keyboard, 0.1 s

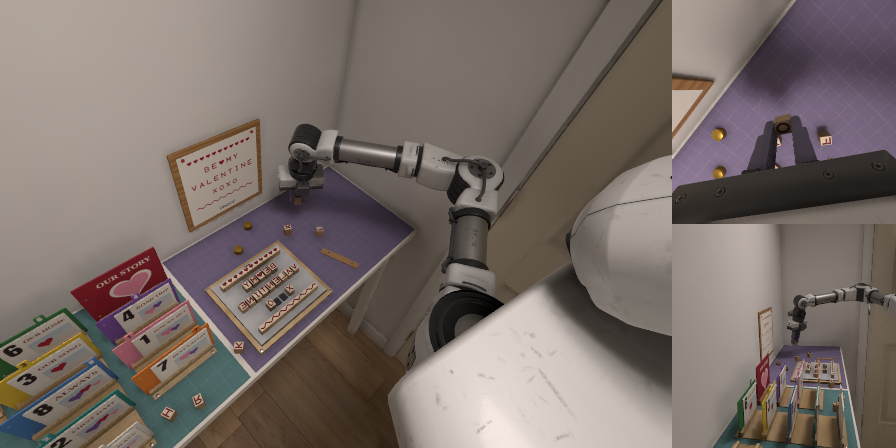R -12 680 671, -4 98 21, 98 0 20, 19. Base. Camera 780, 10 75 65, 99 -14 0

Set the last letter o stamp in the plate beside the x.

> a2 r1 s29 e6 x19
